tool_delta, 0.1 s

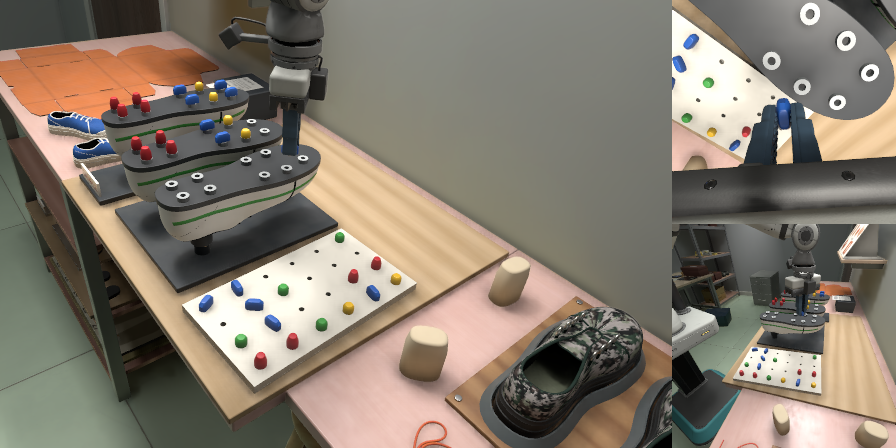R -34 355 681, 0 100 -1, 8 1 100, 11. Camera 558, 5 59 81, 100 -9 0

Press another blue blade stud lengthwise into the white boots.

R520536493500501481489
